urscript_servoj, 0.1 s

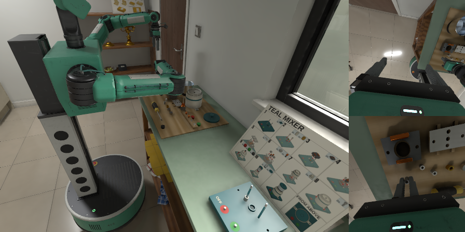R joints 83 -4 -94 83 83 -86 87, 507 169 55, 1 0 -100, 0 -100 0, 13. L joints 133 65 -119 95 108 -99 27, 553 459 313, 0 0 -100, 0 -100 0, 110. Torso joints 603. Base. Camera 183 -943 647, 30 77 -57, 94 -35 3
servoj([1.4488, -0.0712, -1.6352, 1.4482, 1.4427, -1.4959, 1.5262]) # right
rq_move(225) # right
servoj([2.3140, 1.1288, -2.0803, 1.6527, 1.8809, -1.7203, 0.4679]) # left
rq_move(0) # left
set_torso([0.603])
set_base([0.000, 0.000, 0.0000])

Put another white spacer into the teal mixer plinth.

servoj([1.4540, -0.0726, -1.6290, 1.4506, 1.4485, -1.5039, 1.5285]) # right
rq_move(232) # right
set_base([0.000, 0.000, 0.0002])
